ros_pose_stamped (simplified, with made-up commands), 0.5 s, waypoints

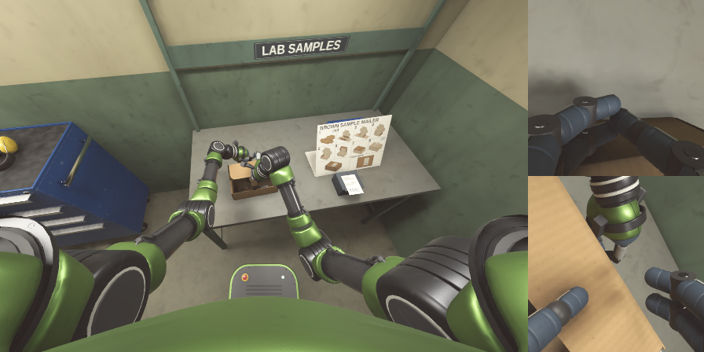R 570 40 245, 74 25 -62, 67 -31 68, 45, tips 0 -31 145, 12 31 147, -12 31 147. L 708 89 77, 28 -30 -91, 19 -91 36, 0, tips 0 4 145, 12 -5 146, -12 -4 146. Base. Head 0 58. Camera 103 1 891, 53 0 -85, 0 -100 0
right_pose: {position: {x: 0.5700, y: 0.0405, z: 0.2453}, orientation: {x: 0.699, y: 0.568, z: 0.405, w: 0.153}}
right_gripper: {position: 0.0449}
right_thumb: {thumb_x: 0.0000, thumb_y: -0.0310, thumb_z: 0.1453}
right_index: {index_x: 0.0115, index_y: 0.0310, index_z: 0.1468}
right_middle: {middle_x: -0.0115, middle_y: 0.0310, middle_z: 0.1468}
left_pose: {position: {x: 0.7078, y: 0.0886, z: 0.0774}, orientation: {x: 0.971, y: 0.121, z: 0.121, w: 0.170}}
left_gripper: {position: 0.0000}
left_thumb: {thumb_x: 0.0000, thumb_y: 0.0039, thumb_z: 0.1449}
left_index: {index_x: 0.0115, index_y: -0.0052, index_z: 0.1461}
left_middle: {middle_x: -0.0115, middle_y: -0.0044, middle_z: 0.1460}
base: {forward: 0.0000, left: 0.0000, turn_left: 0.000}
head: {pan: -0.001, tilt: 1.012}

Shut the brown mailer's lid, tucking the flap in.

right_pose: {position: {x: 0.5739, y: 0.0417, z: 0.1854}, orientation: {x: 0.716, y: 0.587, z: 0.356, w: 0.125}}
right_gripper: {position: 0.0469}
right_thumb: {thumb_x: 0.0000, thumb_y: -0.0320, thumb_z: 0.1455}
right_index: {index_x: 0.0115, index_y: 0.0313, index_z: 0.1468}
right_middle: {middle_x: -0.0115, middle_y: 0.0303, middle_z: 0.1467}
left_pose: {position: {x: 0.7081, y: 0.0886, z: 0.0773}, orientation: {x: 0.971, y: 0.121, z: 0.121, w: 0.170}}
left_gripper: {position: 0.0006}
left_thumb: {thumb_x: 0.0000, thumb_y: 0.0025, thumb_z: 0.1444}
left_index: {index_x: 0.0115, index_y: -0.0031, index_z: 0.1456}
left_middle: {middle_x: -0.0115, middle_y: -0.0023, middle_z: 0.1450}
base: {forward: 0.0001, left: 0.0000, turn_left: 0.000}
